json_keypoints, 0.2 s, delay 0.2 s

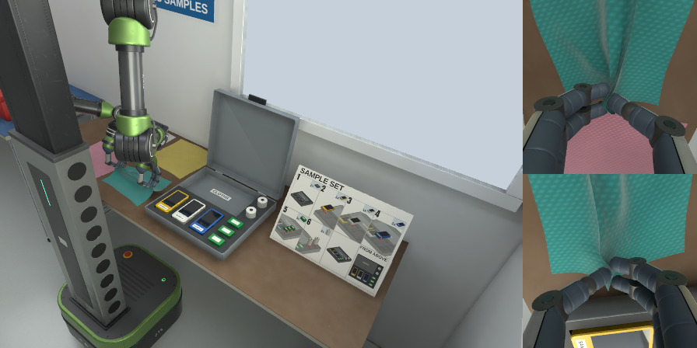R 165 -107 54, 6 0 -100, 100 -1 6, 0, tips 0 -7 142, 12 8 144, -12 8 144. L 169 97 54, 5 0 -100, -100 1 -5, 0, tips 0 5 142, 12 -8 144, -12 -8 144. Base. Camera -579 -1056 982, 70 40 -59, 55 -83 9
{"right": {"points": [157.9, -107.3, 173.8, 154.6, -106.7, 53.4, 174.6, -107.0, 54.5], "thumb": [0.0, -7.4, 142.0], "index": [11.5, 8.4, 143.9], "middle": [-11.5, 8.3, 144.3]}, "left": {"points": [163.1, 97.7, 174.1, 159.2, 97.5, 53.7, 179.2, 97.3, 54.7], "thumb": [0.0, 5.3, 141.8], "index": [11.5, -8.3, 144.3], "middle": [-11.5, -8.2, 144.1]}, "base": [0.0, 0.0, 0.000]}

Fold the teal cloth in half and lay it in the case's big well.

{"right": {"points": [154.7, -106.4, 189.3, 155.5, -106.8, 68.9, 175.4, -107.0, 70.7], "thumb": [0.0, 7.6, 134.0], "index": [11.5, -2.3, 139.3], "middle": [-11.5, -3.3, 139.3]}, "left": {"points": [159.9, 98.6, 189.9, 160.2, 98.3, 69.5, 180.1, 98.1, 71.2], "thumb": [0.0, -8.5, 134.2], "index": [11.5, 4.4, 138.7], "middle": [-11.5, 3.1, 138.9]}, "base": [-0.1, -0.2, 0.000]}
